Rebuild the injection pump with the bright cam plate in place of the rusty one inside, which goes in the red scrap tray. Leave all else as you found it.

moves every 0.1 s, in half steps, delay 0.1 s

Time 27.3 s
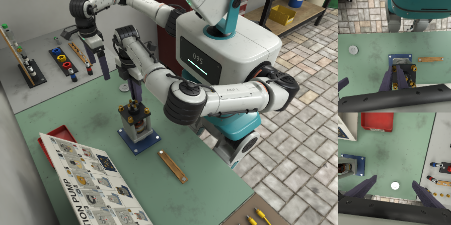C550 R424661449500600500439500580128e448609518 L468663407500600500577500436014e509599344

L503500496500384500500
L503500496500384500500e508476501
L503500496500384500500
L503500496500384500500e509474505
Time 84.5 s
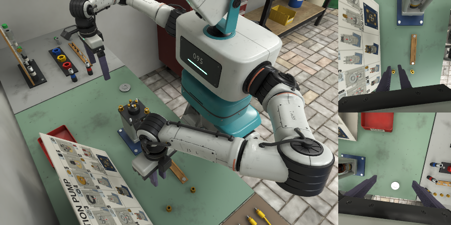C550 R424660449500600500439500580128e448608518 L489674333500600500576500565024e557594302

L453444583500608500500e435482536
L451448584502606500500e430486541
L450454588502606500500e427492547
L450458590500606500500e429494553
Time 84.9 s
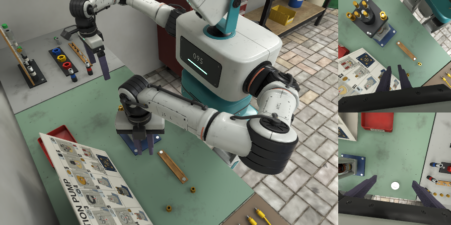C550 R424660449500600500439500580128e448608518 L479661351500600500599500490024e542590311

L450460590500606500500e427496561
L448464590502606500500e431500566
L448472592502606502500e432506570
L445480594502606502500e433510578
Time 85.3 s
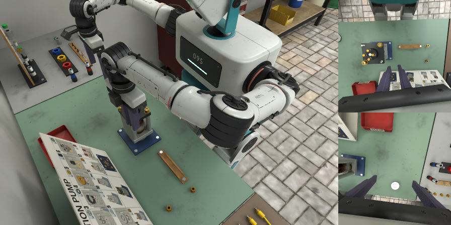C550 R424661449500600500439500580128e448609518 L468652371501600500562499421024e526589324

L448490592500604502500e439512581
L453508585500596502500e448520576
L463526566502580502500e460524559
L479540536502556502500
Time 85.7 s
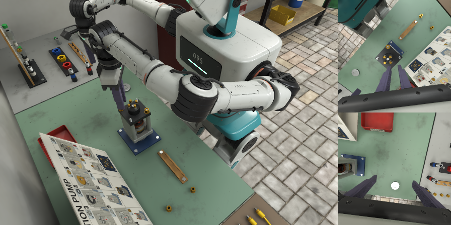C550 R424660449500600500439500580128e448608518 L457650391501600500490500401024e512592341

L490540513500532502500
L498524502500514500500
hold
hold
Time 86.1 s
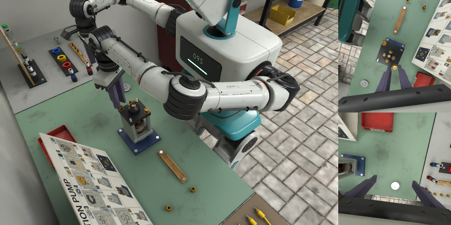C550 R424661448500600500439500580128e448609518 L454658396501600500462500408024e509597345

L500500500
L500504500
L500510500
L500518500
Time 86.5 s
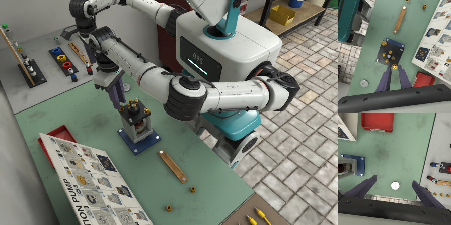C550 R424661449500600500439500580128e448609518 L454658396500600500462500408024e509597345

L500526500
L500524500
L500512500
hold
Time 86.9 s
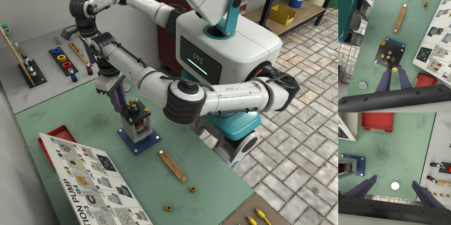C550 R424661449500600500439500580128e448609518 L454663396500600500462500408024e508600344

hold
L500500500500500500476
hold
hold
hold
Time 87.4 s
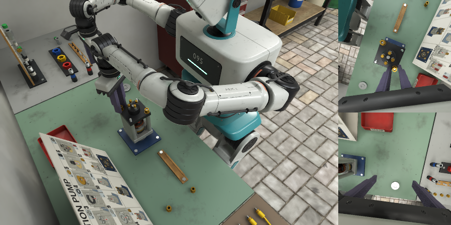C550 R424661449500600500439500580128e448609518 L454663396500600500462500408020e508600344

hold
hold
L500500498500482500500
L500500498500436500500e504488499
L500500498500396500500
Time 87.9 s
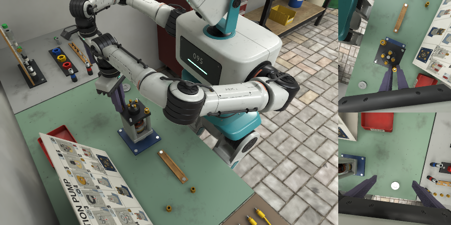C550 R424661449500600500439500580128e448609518 L454663396500600500466500406014e508600344

L500500498500382500500e506482501
L500500498500380500500
L500500498500380500500e506482503
L500500498500380500500
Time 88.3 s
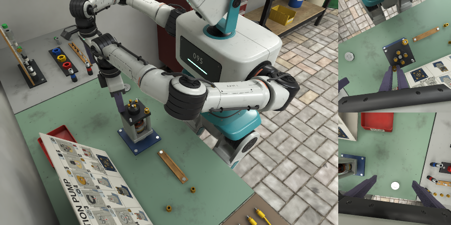C550 R424661449500600500439500580128e448609518 L454663396500600500547500411014e509596345

L500500498498380500500e505478509
L500500498498380500500
L500500498500380500500e505478509
L500500498500380500500
